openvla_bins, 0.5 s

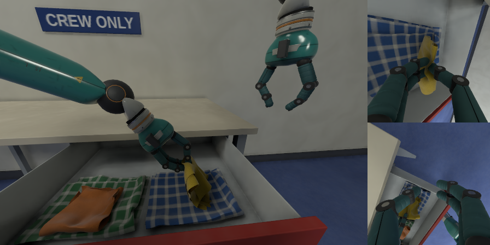R 246 -52 312, 10 94 33, 60 21 -77, 29, tips 0 -24 145, 12 22 146, -12 23 146. L 3 110 340, 63 70 33, 77 -62 -16, 0, tips 0 8 147, 12 -7 148, -12 -6 148. Base. Head -6 20. Camera 984, 0 -94 -34

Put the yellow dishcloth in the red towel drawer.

128 128 128 128 128 128 59 128 128 128 128 128 128 128 128 128 101 145 132 127 123 141 0 128 128 128 128 128 128 128 128 128 128 128 128 128 128
